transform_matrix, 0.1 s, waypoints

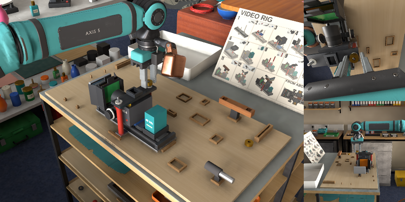R 589 -229 160, 0 0 -100, 97 -23 -1, 33. Base. Camera -151 -637 665, 73 39 -57, 47 -88 -1
matrix: 0.227 0.974 -0.005 0.589 0.974 -0.227 0.005 -0.229 0.003 -0.006 -1.000 0.160; gripper: 0.033
base: 0.000 0.000 0.000

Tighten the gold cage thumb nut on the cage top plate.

matrix: -0.551 0.834 -0.005 0.589 0.834 0.551 0.001 -0.229 0.004 -0.004 -1.000 0.160; gripper: 0.034
